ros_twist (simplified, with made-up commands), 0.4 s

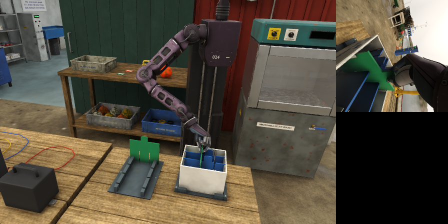R 429 -143 983, 50 -8 -86, 37 92 12, 0, tips 11 34 104, 21 42 106, 5 45 104, -9 33 52, -17 32 46. Base. Camera 1254 -410 1570, -90 11 -43, 11 99 4

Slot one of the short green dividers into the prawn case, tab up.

twist: {linear: {x: 0.001, y: 0.000, z: -0.056}, angular: {x: 0.00, y: 0.00, z: 0.00}}
gripper: {position: 0.000}
thumb: {thumb_x: 0.000, thumb_y: 0.000, thumb_z: 0.000}
index: {index_x: 0.000, index_y: 0.000, index_z: 0.000}
middle: {middle_x: 0.000, middle_y: 0.000, middle_z: 0.000}
ring: {ring_x: 0.000, ring_y: 0.000, ring_z: 0.000}
little: {little_x: 0.000, little_y: 0.000, little_z: 0.000}
cmd_vel: {linear: {x: 0.000, y: 0.000}, angular: {z: 0.000}}
